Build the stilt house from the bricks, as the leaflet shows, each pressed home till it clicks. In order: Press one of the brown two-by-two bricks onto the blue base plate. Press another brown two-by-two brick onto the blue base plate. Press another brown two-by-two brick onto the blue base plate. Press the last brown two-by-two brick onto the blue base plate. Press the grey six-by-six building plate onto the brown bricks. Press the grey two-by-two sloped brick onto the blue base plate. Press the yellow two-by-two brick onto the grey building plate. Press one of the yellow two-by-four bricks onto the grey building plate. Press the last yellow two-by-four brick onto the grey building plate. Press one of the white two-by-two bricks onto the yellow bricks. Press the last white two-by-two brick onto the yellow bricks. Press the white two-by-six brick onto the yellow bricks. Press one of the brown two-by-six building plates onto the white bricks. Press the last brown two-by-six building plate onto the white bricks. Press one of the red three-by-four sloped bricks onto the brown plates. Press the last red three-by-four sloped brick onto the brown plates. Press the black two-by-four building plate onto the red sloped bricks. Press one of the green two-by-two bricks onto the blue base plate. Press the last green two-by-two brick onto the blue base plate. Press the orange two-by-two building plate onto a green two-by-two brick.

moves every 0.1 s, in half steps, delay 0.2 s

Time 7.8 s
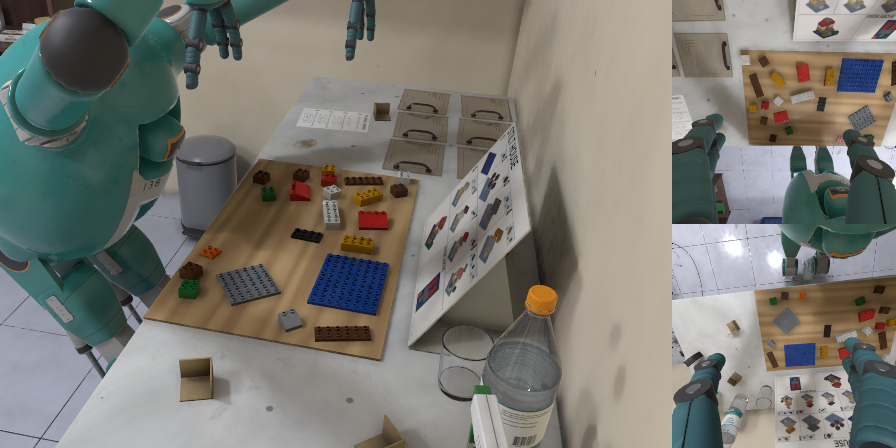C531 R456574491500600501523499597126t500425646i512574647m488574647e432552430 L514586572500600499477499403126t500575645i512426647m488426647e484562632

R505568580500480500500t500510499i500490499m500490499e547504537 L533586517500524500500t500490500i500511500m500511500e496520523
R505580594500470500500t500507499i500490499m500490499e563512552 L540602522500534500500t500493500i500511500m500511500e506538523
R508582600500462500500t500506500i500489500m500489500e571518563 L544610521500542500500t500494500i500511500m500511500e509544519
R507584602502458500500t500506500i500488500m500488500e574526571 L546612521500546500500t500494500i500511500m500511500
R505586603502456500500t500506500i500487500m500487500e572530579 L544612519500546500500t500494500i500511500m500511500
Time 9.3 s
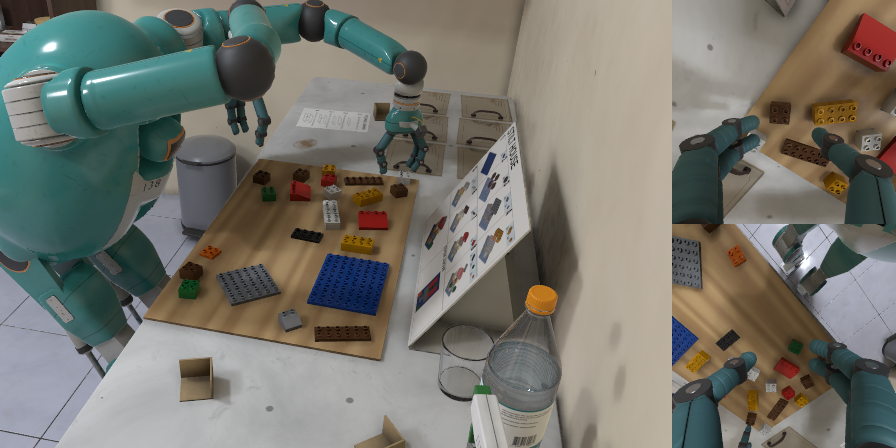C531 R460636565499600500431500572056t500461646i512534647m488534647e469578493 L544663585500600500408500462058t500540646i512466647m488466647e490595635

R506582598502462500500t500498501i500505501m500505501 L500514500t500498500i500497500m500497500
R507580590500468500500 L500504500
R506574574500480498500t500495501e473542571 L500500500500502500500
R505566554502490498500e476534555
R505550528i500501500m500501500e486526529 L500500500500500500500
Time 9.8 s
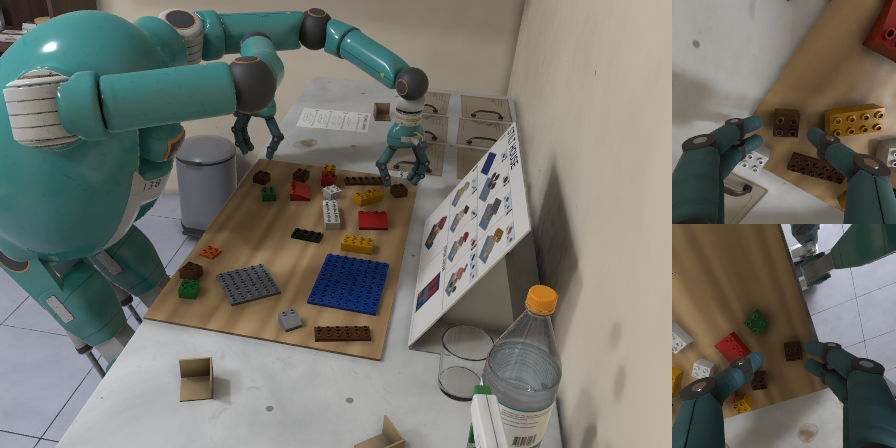C531 R461659590500600499410500544049t500466645i512532647m488532647e464593518 L545669586500600500407500462050t500535645i512467646m488467646e490597635

R503532508
R502516500
hold
hold
hold
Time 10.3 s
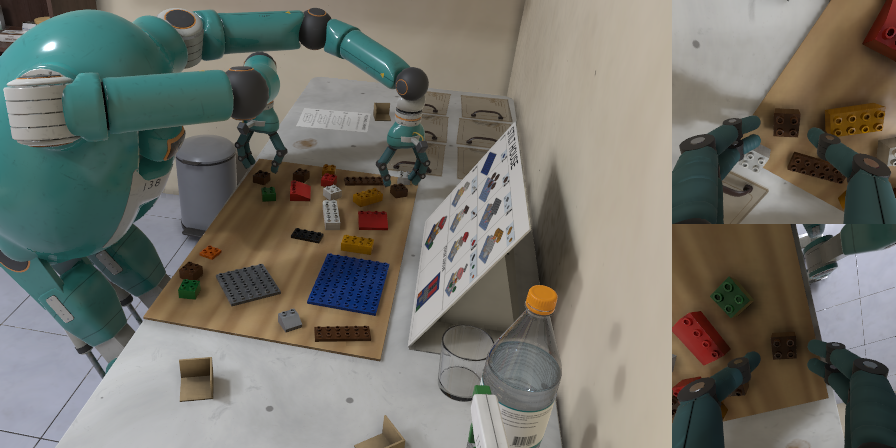C531 R462668596500600500409500542052t500465645i512534647m488534647e463597522 L545669586500600500407500462051t500535645i512466646m488466646e490596634

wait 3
R498520500t500508500i500492500m500492500
R498538498502500498500t500512500i500488500m500488500
R498534498t500512500i500488500m500488500
R500518500t500502500i500499500m500499500
Rt500509497i500493498m500493498
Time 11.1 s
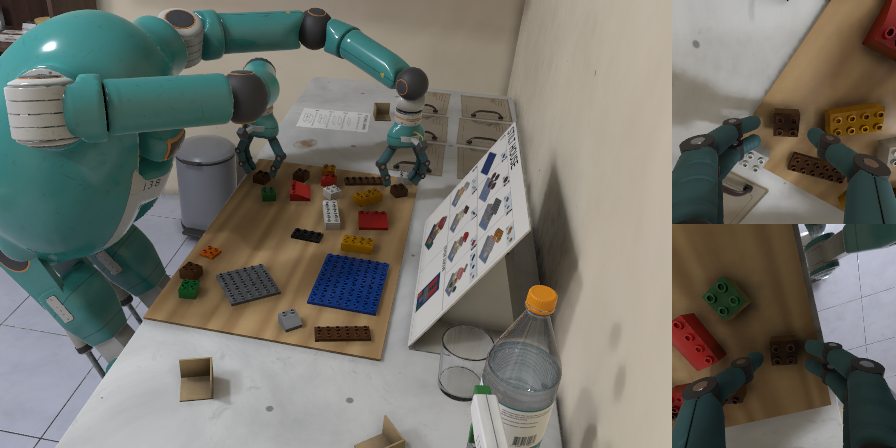C531 R461673595501600501409501542036t500473646i512526647m488526647e462600522 L545669586500600500407500462051t500535645i512466646m488466646e490596634

R500502500t500519492i500485495m500485495
Rt500530486i500476491m500476491
Rm500477492
Ri500477491
Rm500477491
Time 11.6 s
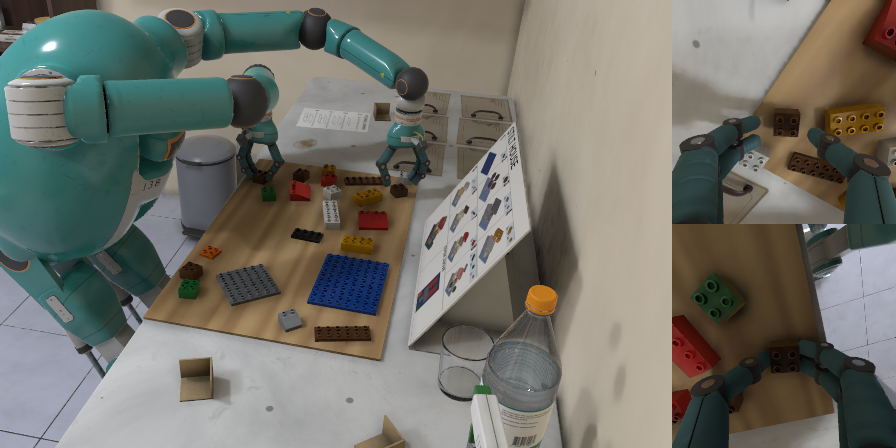C531 R461675595501600501409501542025t500479644i512522646m488522646e462601522 L545669586500600500407500462051t500535645i512466646m488466646e490596634

R500496500
R500488500
R500466500
R505450491500502500500
R523454458500508500500e521466456
R542470424500514502500e532472424
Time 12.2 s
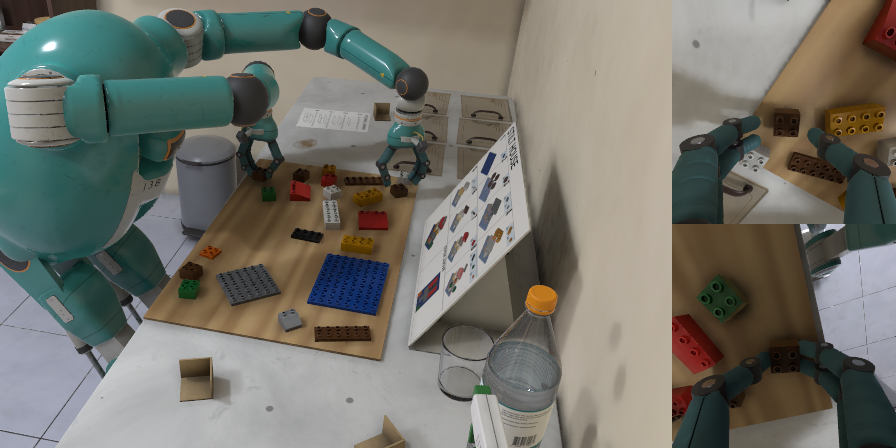C531 R462670595502600501409501542025t500479644i512522646m488522646e463597520 L545669586500600500407500462051t500535645i512466646m488466646e490596634

R557484402500526502500
R559496393498538500500
R561498393498544500500
R559500393498544500500
R559500391500546500500e506492400
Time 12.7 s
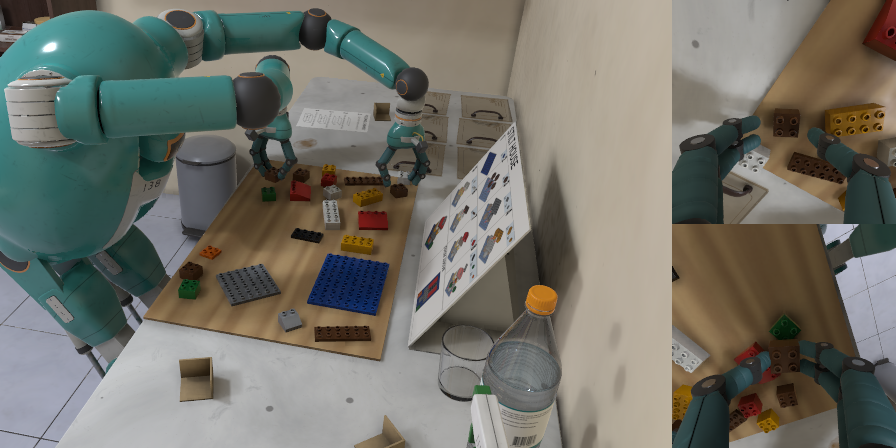C531 R476664570501600501424500565025t500479644i512522646m488522646e471593496 L545668586500600500407500463051t500535645i512466646m488466646e490597635

R559500393500546500500e499492405
R560500395498544502500e494494414
R559500393498544502500e488496417
R559500393500546500500e485498419
R562498395500546500500e482496428
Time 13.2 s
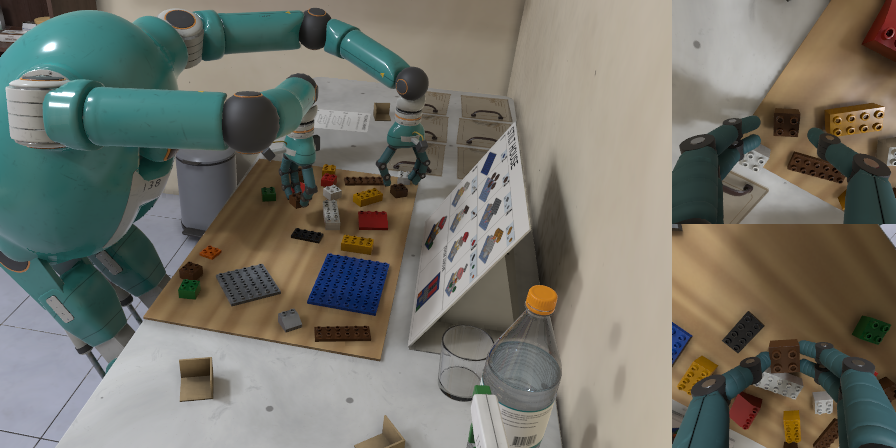C531 R490664544501600500453500588025t500479644i512522646m488522646e470592471 L545669586500600500407500462051t500535645i512466646m488466646e490597635

R561500393498546500500
R559498393498544500500
R559498393500544500500
R558500395500544500500
R556502398500538500500
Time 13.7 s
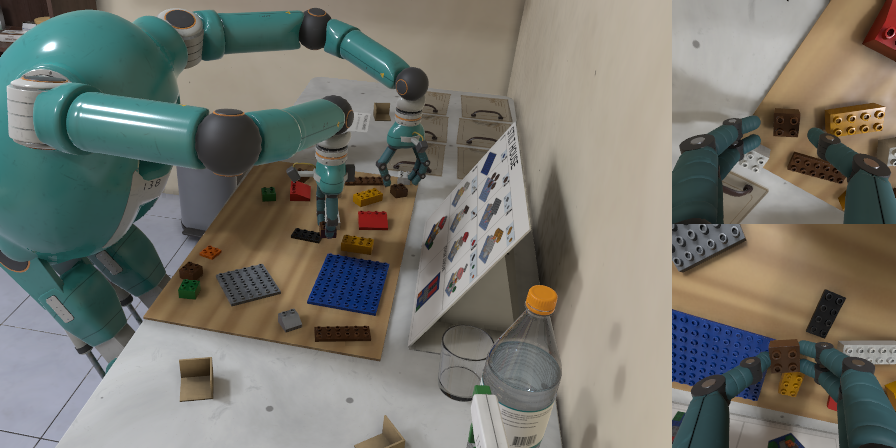C531 R506663515500600500494500600025t500479644i512522646m488522646e465592453 L545669586500600500407500462051t500535645i512466646m488466646e490596635

R554506406500530500500e488498476
R544514422498518500500e491504485
R531522444498508500500e497510494
R516528471e497518496
R507524491e498514498
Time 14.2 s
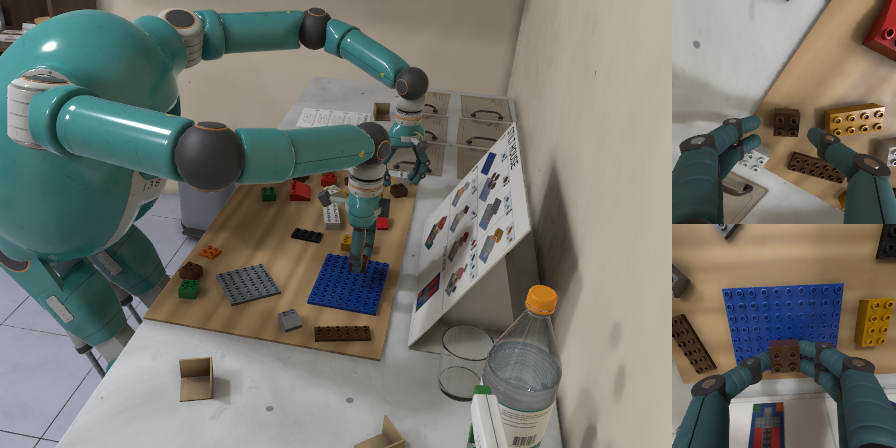C531 R521666490499600500522500598025t500479644i512522646m488522646e462593446 L545669586500600500407500462051t500535645i512466646m488466646e490596634

R500514500500500498500
hold
R500500500
hold
hold
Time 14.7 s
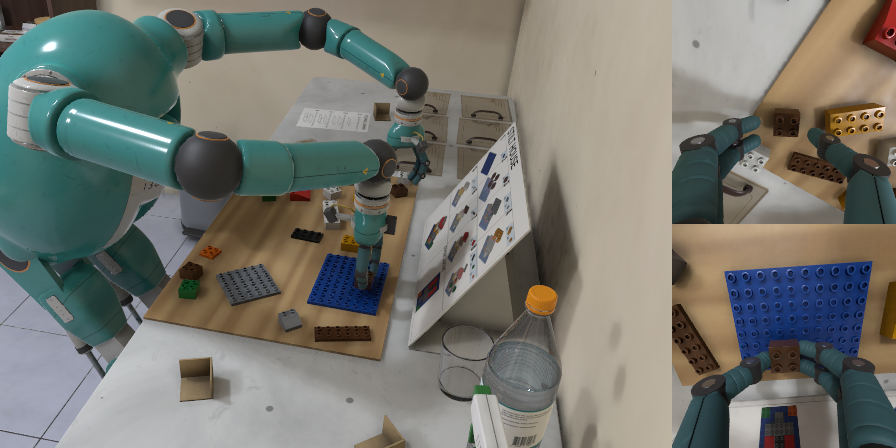C531 R521670488500600500522500598025t500479644i512522646m488522646e461595446 L545669586500600500407500462051t500535645i512466646m488466646e490596635

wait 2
R501506504502500498500 L499492496498500498500
R503512506506500497500 L497488492
R503510504 L497490494
R500508500 L500496498
R498506502
R498506500
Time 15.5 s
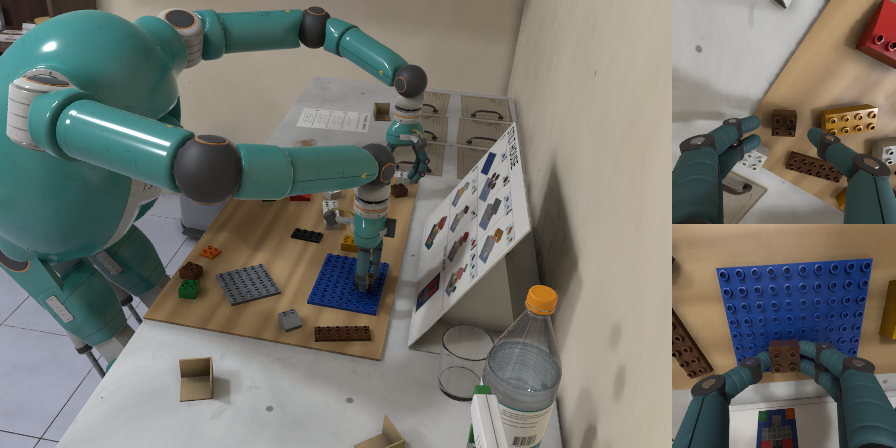C531 R522671489502600502522497598025t500479644i512522646m488522646e461597446 L545667585501600499407500463051t500535645i512466646m488466646e490596635

R502502498
R503502495
R504502499
R505502503
R501502504
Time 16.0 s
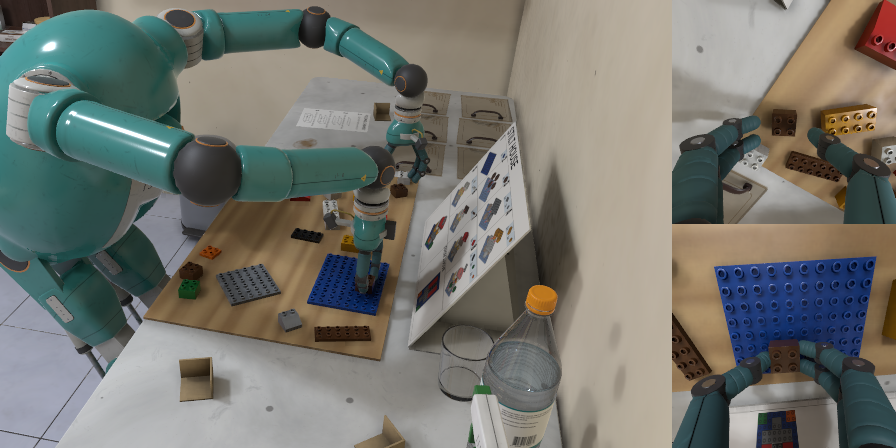C531 R522672489502600502522497598025t500479644i512522646m488522646e461597446 L545667585501600499407500462051t500535645i512466646m488466646e490596635

R496504501
R496508499
R498514498
R498520498
R498524498t500526488
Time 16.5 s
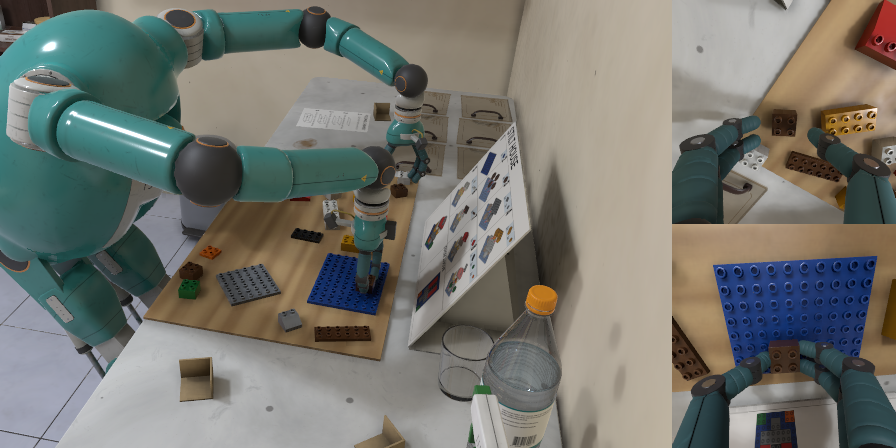C531 R522672489502600502522497598025t500479644i512522646m488522646e461598446 L545667585501600499407500462051t500535645i512466646m488466646e490596635

R498522498
hold
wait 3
L504500499
hold
hold
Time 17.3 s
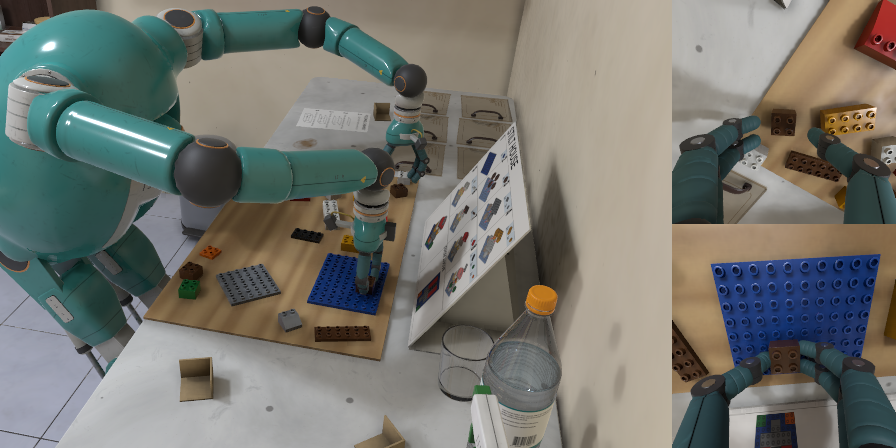C531 R522673489502600502522498598025t500480644i512522646m488522646e461598446 L545667585501600499407500462051t500535645i512466646m488466646e490596635

hold
R498524498
R498528498
R498530498
R498532498
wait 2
R497518496t500514495i500489497m500488497
R497504496t500501500i500499500m500499500
R498500498t500498500i500501500m500501500
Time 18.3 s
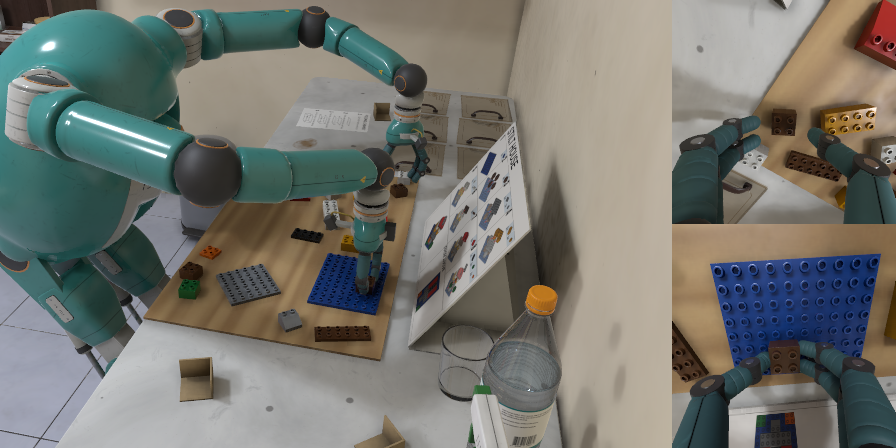C531 R522673489502600502522498598025t500479644i512522646m488522646e461598446 L545667585501600499407500462051t500535645i512466646m488466646e490596635

R498496498t500497500i500502500m500502500
R498468498t500497500i500503500m500503500
R499442496498500500500t500494500i500506500m500506500e497460496
R494456477486500502500t500494501
R489490459477502506500t500495501m500504500
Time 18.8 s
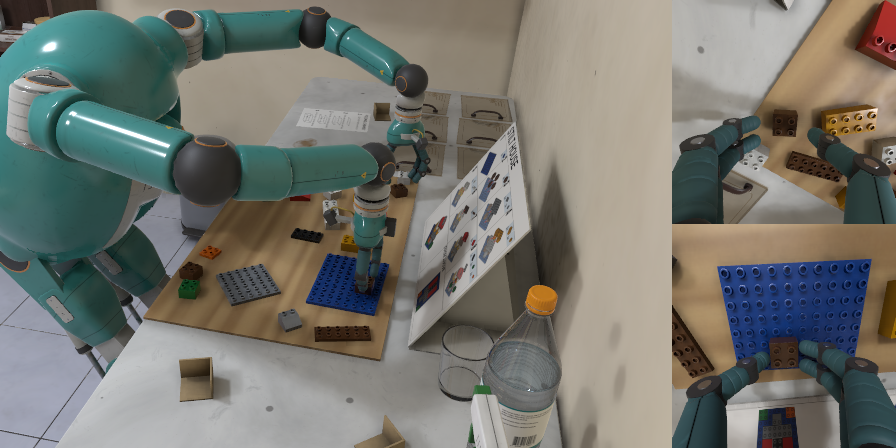C531 R522665488502600500522499598037t500473644i512527646m488527646e461594445 L545666585501600499407500462051t500535645i512466646m488466646e490596635

R491514467483502505500t500497501i500502500m500502500
R498520488t500498501
R500524498
R500522500
R498522500i500502501
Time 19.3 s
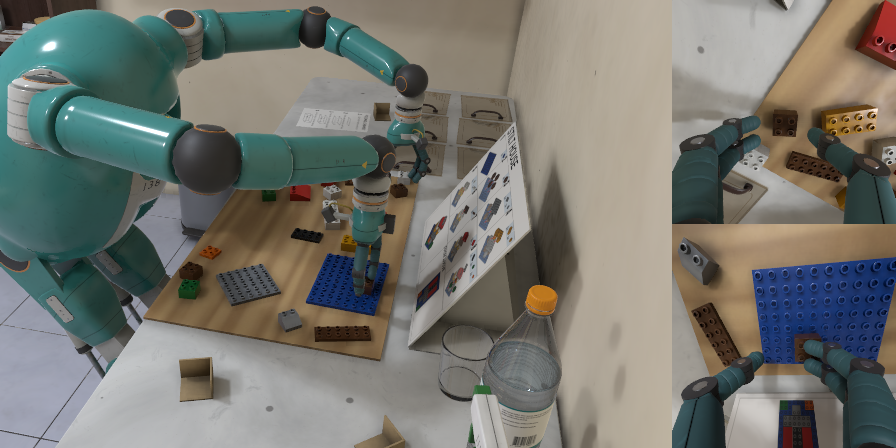C531 R520668483499600491523509597043t500469645i512529646m488529646e461593446 L545667585501600499407500462051t500535645i512466646m488466646e490596635

R498524500m500503501
R498524498i500505502
Rm500506502
Ri500508503m500507503
Ri500509503m500508503
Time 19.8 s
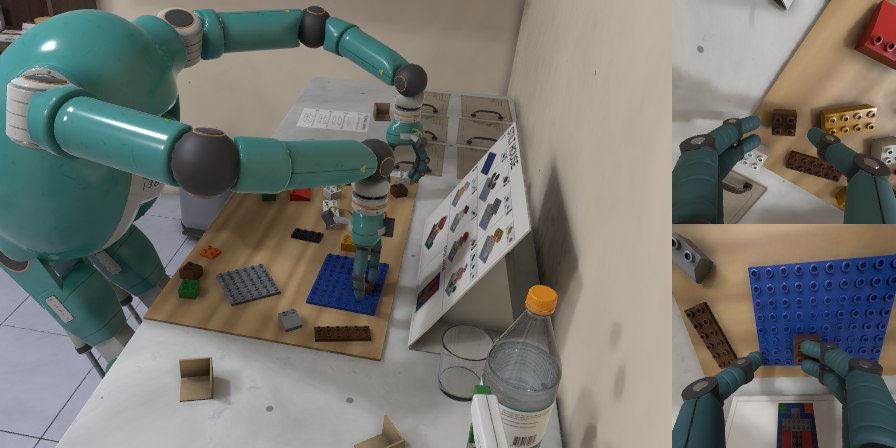C531 R520669483500600492523508597040t500469646i512526645m488526645e461594445 L545667585501600499407500462051t500535645i512466646m488466646e490596635

Rm500509503
Ri500510503m500509503
R498520500i500511503m500510503 L502506500t500496500i500504500m500504500
R498508500 L502524500t500488500i500512500m500512500
R498494502i500512503m500511503 L502540500
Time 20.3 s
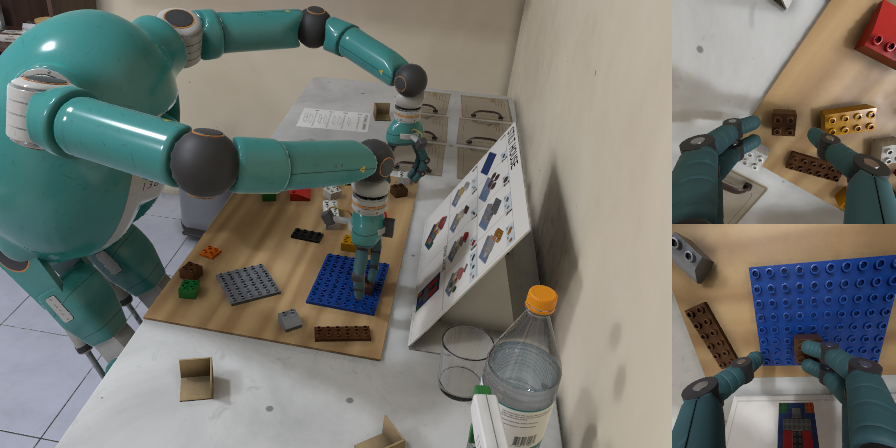C531 R520669483500600492523508597042t500469646i512527646m488527646e461594445 L545667585501600499407500462050t500534645i512467647m488467647e490596635

R500484502496500503500 L502534500t500488500i500512500m500512500
R500478500 L500518500t500493498i500505499m500505499
R493470495498504500500i500497499m500497499 Lt500483494i500512496m500512496
R484468486500510500500i500493498m500494498 Lt500473487i500520492m500520492
R467472473502528500500i500493498m500493498 Lt500472486i500522491m500522491
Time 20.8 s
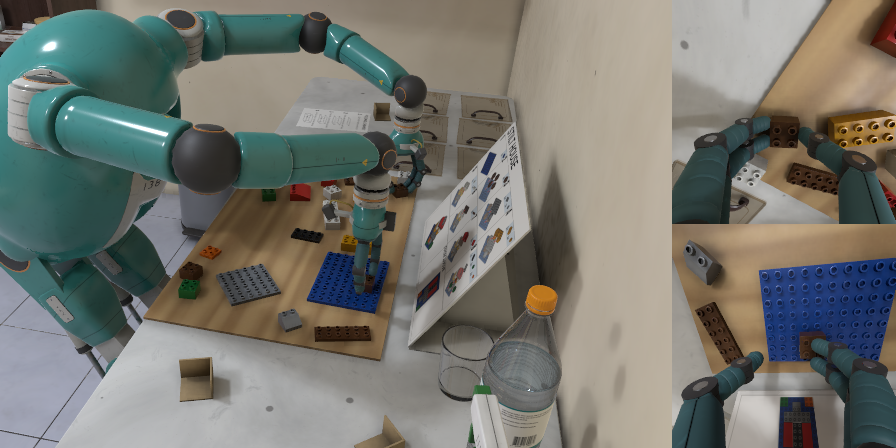C531 R519664482499600490524510597052t500469646i512538649m488537649e461591445 L545673585501600499407500462027t500522645i512478646m488478646e490599634

R453480461502546500500e463476449 Lt500471486i500523491m500523491
R444488454502558500500e456478444 Lt500472487
R444492452504564499500i500499500e452484443
R442496453504566499500e446488442 L500498500
R444494452502566498500e445490446 L500490500
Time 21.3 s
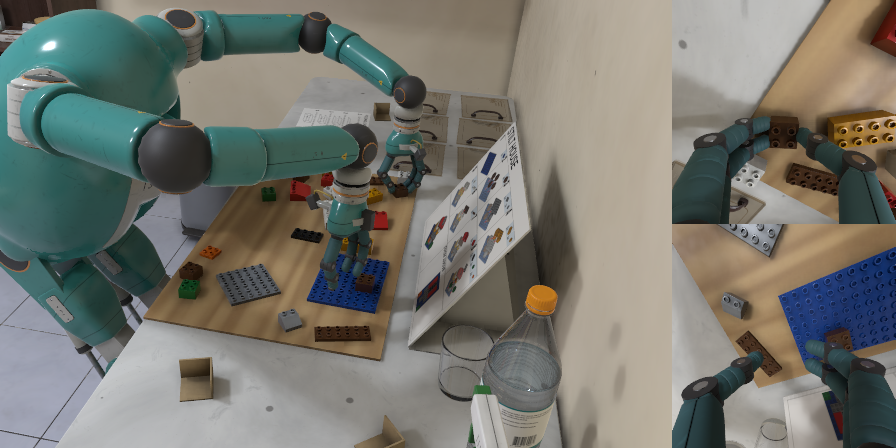C531 R507659472497600494562507578045t500469646i512531647m488531647e451586432 L545673585501600499407500462025t500521644i512479646m488479646e490599634

R444492452502566498500e439488447 L500466498
R442494453504566497500e437486451 L496448490
R442494453502566498500e434482456 L483448456500492500500
R444492452501566496500 L466464418500484500500
R446496454501564496500 L458482391500474500500
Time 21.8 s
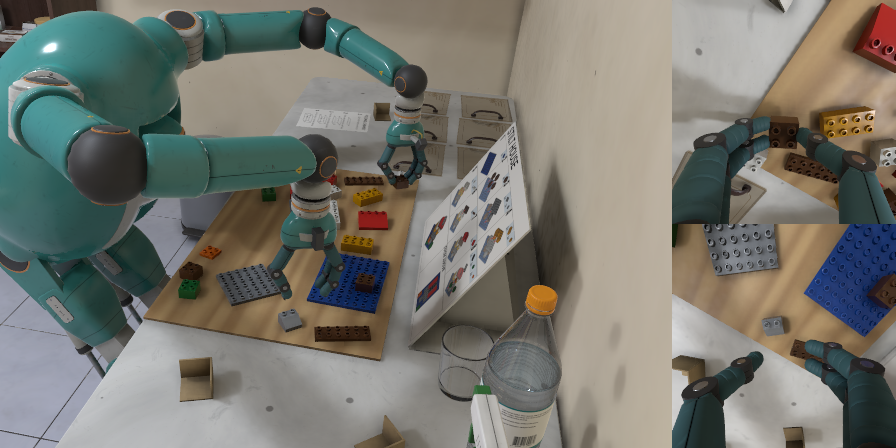C531 R491657460497600499596503529045t500469646i512531647m488531647e434582418 L543664581500600499408500460025t500521644i512479646m488479646e491595634

R444504456502560498500 L453500384500464500500
R451506459500546498500 L452500380500460500500
R455516463500530498500 L450500381500460500500
R472524478500516500500 L450502381500460500500e519500416
R489524492 L450502381500458500500
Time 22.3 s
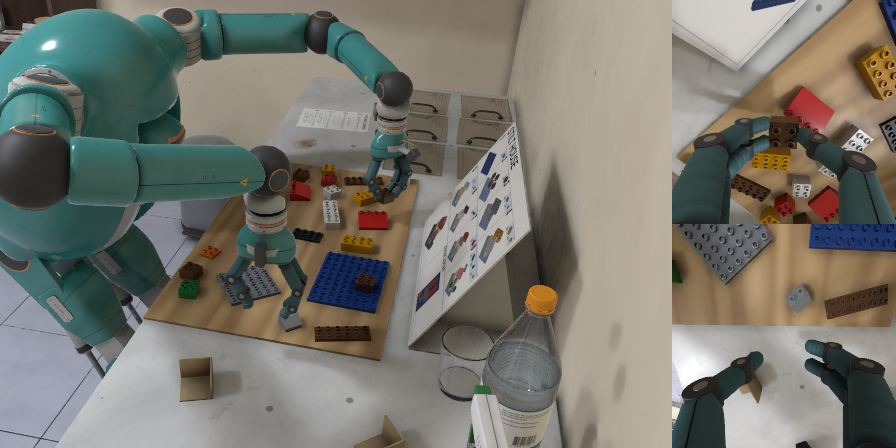C531 R478658448500600500598500482045t500469646i512531647m488531647e417580410 L531662551501600499424500434025t500521644i512479646m488479646e496595617

R500516500 L452500380500458500500
L452500382500460500500
L450500382498460500500
L450502382498460500500
L453502386500462500500
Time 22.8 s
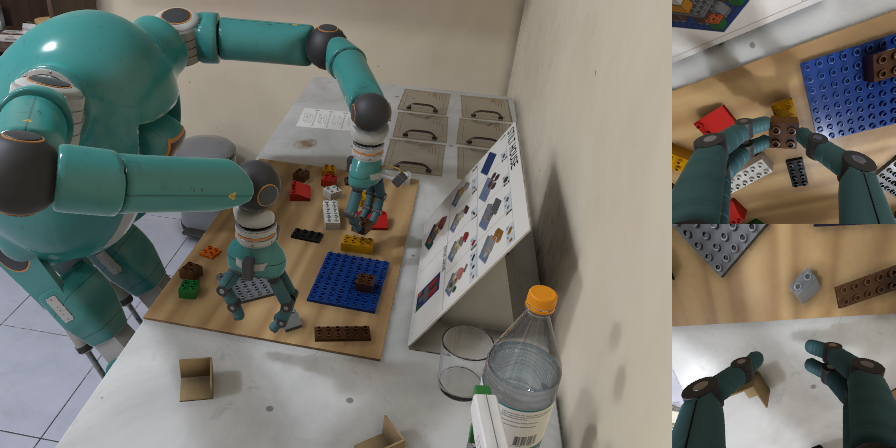C531 R477661448500600500598500480045t500469646i512531647m488531647e416581409 L517662519500600500454500411025t500521644i512479646m488479646e498596591

L454506392500468500500
L461514413500478500500
L471524436500488498500
R500500500 L486528466
L496526488498500500500
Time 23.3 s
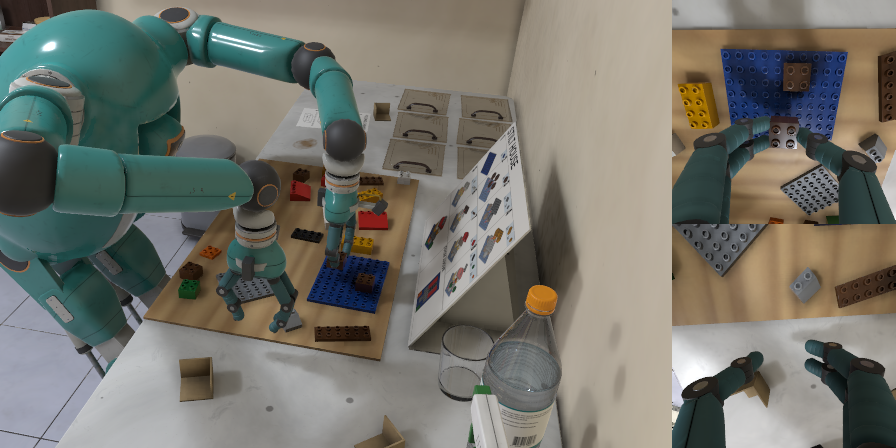C531 R477661447500600500598500480045t500469646i512531647m488531647e416581409 L506665494500600501477501403025t500521644i512479646m488479646e491599566

L500516500
hold
hold
hold
hold
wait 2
